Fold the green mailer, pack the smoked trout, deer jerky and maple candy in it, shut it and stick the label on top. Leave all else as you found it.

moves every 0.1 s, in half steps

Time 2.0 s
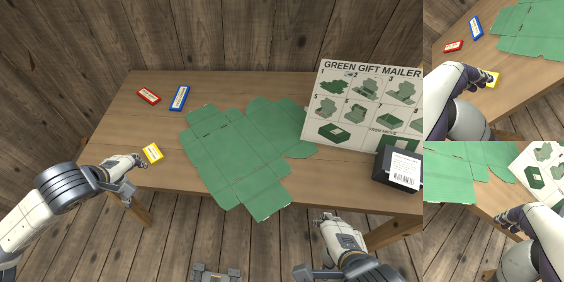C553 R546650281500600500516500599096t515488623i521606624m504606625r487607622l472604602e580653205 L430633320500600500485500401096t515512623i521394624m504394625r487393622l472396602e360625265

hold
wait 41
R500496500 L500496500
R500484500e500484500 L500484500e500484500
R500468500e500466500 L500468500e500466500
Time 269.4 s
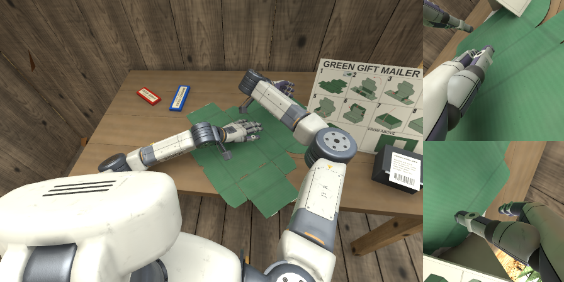C553 R558657406583545468512542590053t576559603i523622616m504632618r484635608l463619590e557623330 L507683383520597513419524447030t555396574i527356597m504347602r483357600l460377585e398660347

Ri499489505m500480505r502481510
Rt469472498r501489504
Rt490490497l502495504
Rt495497499
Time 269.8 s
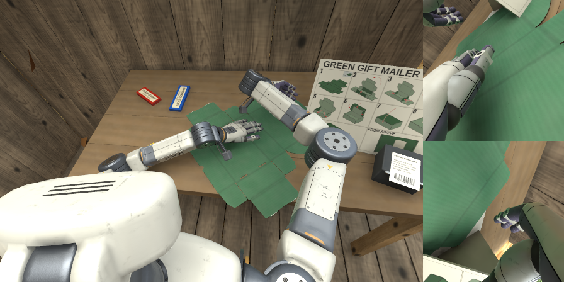C553 R558657406583545468512542590096t518489623i521607624m504607625r487608621l470607601e557623330 L507683383520597513419524447030t555396574i527356597m504347602r483357600l460377585e398660347

hold
hold
hold
hold
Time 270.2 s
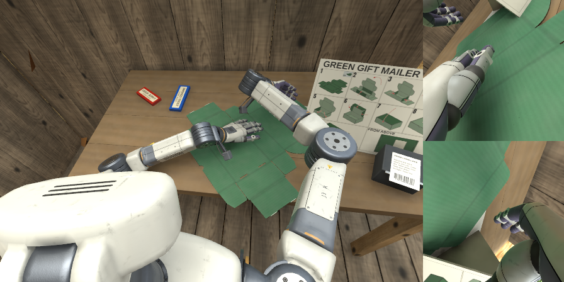C553 R558657406583545468512542590096t515488623i521606624m504607625r487607621l472604602e557623330 L507683383520597513419524447030t555396574i527356597m504347602r483357600l460377585e398660347

hold
hold
hold
hold
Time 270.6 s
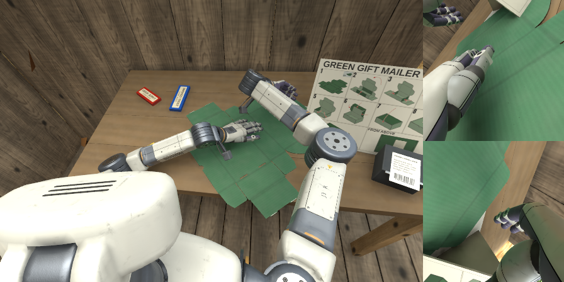C553 R558657406583545468512542590096t515488623i521606624m504607625r487607621l472604602e557623330 L507683383520597513419524447030t555396574i527356597m504347602r483357600l460377585e398660347

hold
hold
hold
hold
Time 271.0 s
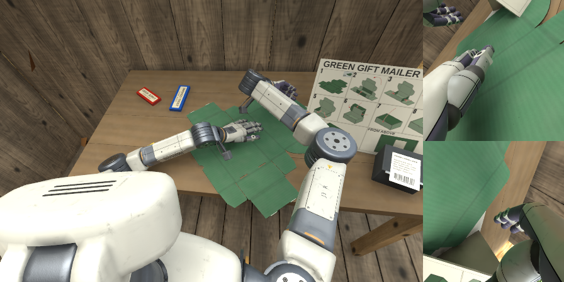C553 R558657406583545468512542590096t515488623i521606624m504607625r487607621l472604602e557623330 L507683383520597513419524447030t555396574i527356597m504347602r483357600l460377585e398660347

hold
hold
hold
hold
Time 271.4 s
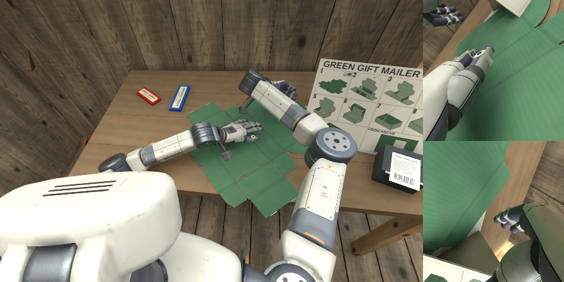C553 R558657406583545468512542590096t515488623i521606624m504607625r487607621l472604602e557623330 L507683383520597513419524447030t555396574i527356597m504347602r483357600l460377585e398660347

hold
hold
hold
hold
